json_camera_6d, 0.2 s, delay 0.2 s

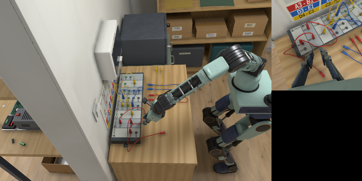R 54 170 1339, -33 41 85, 29 -81 51, 28. Base. Camera 2005, -10 -65 -75
{"arm": {"position": [0.054, 0.170, 1.339], "rotation": [-0.896, -0.417, -0.150, 0.291, -0.809, 0.511], "gripper": 0.028}, "base": [0.000, 0.000, 0.000]}

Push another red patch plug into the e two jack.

{"arm": {"position": [0.125, 0.200, 1.343], "rotation": [-0.998, 0.047, 0.045, -0.015, -0.838, 0.545], "gripper": 0.028}, "base": [0.000, 0.000, 0.000]}
